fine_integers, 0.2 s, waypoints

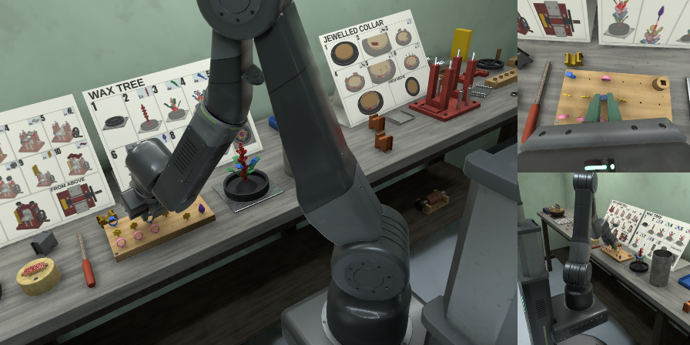R 473 281 51, 55 11 -83, 19 -98 0, 12. Base. Camera -280 338 584, 76 -35 -54, -47 -88 -10
47273,28120,5144,-29346,-2867,-9010,1161,0,0,0

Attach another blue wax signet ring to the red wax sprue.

47303,28112,5116,-29353,-2867,-8997,0,-2,6,0
